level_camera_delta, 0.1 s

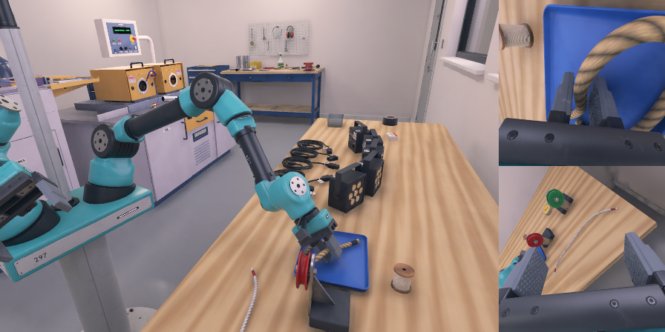R -345 242 378, 72 49 -49, -69 48 -54, 94. L 185 496 602, 52 76 -39, -71 64 30, 22. Camera 1329, -2 38 92, 100 4 0

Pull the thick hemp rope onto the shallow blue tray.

R500500500 L500500500500500500506
